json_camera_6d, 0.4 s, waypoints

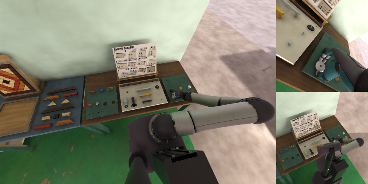R 367 51 956, 0 50 87, -21 -85 49, 36, tips 15 20 124, 24 70 125, 6 71 125, -9 40 63, -21 39 57. Base. Head -12 60. Camera 1751, 0 -50 -87
{"arm": {"position": [0.367, 0.051, 0.956], "rotation": [-0.979, 0.179, -0.101, -0.205, -0.848, 0.489], "gripper": 0.036, "thumb": [0.015, 0.020, 0.124], "index": [0.024, 0.070, 0.125], "middle": [0.006, 0.071, 0.125], "ring": [-0.009, 0.040, 0.063], "little": [-0.021, 0.039, 0.057]}, "base": [0.000, 0.000, 0.000], "head": [-0.201, 1.049]}

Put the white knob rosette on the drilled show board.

{"arm": {"position": [0.361, 0.031, 0.925], "rotation": [-0.979, 0.179, -0.101, -0.206, -0.848, 0.489], "gripper": 0.021, "thumb": [0.016, 0.028, 0.123], "index": [0.023, 0.067, 0.125], "middle": [0.006, 0.065, 0.124], "ring": [-0.010, 0.040, 0.059], "little": [-0.020, 0.040, 0.055]}, "base": [0.000, 0.000, 0.000], "head": [-0.198, 1.049]}
